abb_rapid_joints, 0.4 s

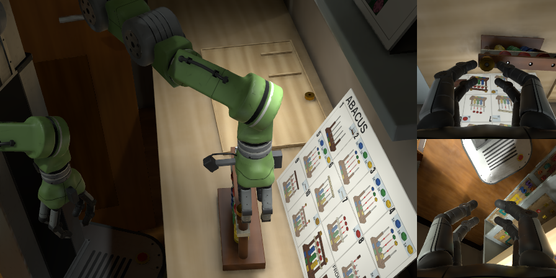R joints -8 -68 34 128 142 115 87, 168 -186 42, 0 0 -100, 46 89 0, 30, tips 18 -23 146, 18 23 147, -18 23 147, -18 -23 147. L joints -36 47 30 23 43 -124 9, 570 -155 177, 0 0 -100, -35 94 0, 33, tips 18 25 147, 18 -25 147, -18 -24 147, -18 25 147. Torso joints 705. Base. Camera 721 -854 982, -24 71 -66, 96 29 -4
T_ROB_R: MoveAbsJ [-8.2,-67.6,33.7,128.1,141.6,115.4,87.0], vmax, fine, tool0;
T_ROB_R: g_MoveTo 29.6;
T_ROB_R: Set_thumb [18.4,-22.9,146.4];
T_ROB_R: Set_index [18.4,22.7,146.7];
T_ROB_R: Set_middle [-18.4,22.7,146.7];
T_ROB_R: Set_ring [-18.4,-22.8,146.7];
T_ROB_L: MoveAbsJ [-35.7,46.7,29.9,23.4,43.2,-123.8,9.0], vmax, fine, tool0;
T_ROB_L: g_MoveTo 33.4;
T_ROB_L: Set_thumb [18.2,24.8,146.7];
T_ROB_L: Set_index [18.4,-24.6,147.2];
T_ROB_L: Set_middle [-18.4,-24.5,146.6];
T_ROB_L: Set_ring [-18.4,24.6,146.6];
Set_torso [705.3];
Set_base [0.0,0.0,0.0];

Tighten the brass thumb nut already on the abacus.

T_ROB_R: g_MoveTo 30.1;
T_ROB_R: Set_thumb [18.4,-23.4,146.7];
T_ROB_R: Set_index [18.4,23.4,146.9];
T_ROB_R: Set_middle [-18.4,23.4,146.9];
T_ROB_R: Set_ring [-18.4,-23.4,146.9];
T_ROB_L: MoveAbsJ [-35.8,47.7,28.7,22.8,42.7,-123.5,9.0], vmax, fine, tool0;
T_ROB_L: g_MoveTo 24.0;
T_ROB_L: Set_thumb [18.2,19.8,146.7];
T_ROB_L: Set_index [18.4,-18.6,146.2];
T_ROB_L: Set_middle [-18.4,-19.5,146.6];
T_ROB_L: Set_ring [-18.4,19.6,146.6];
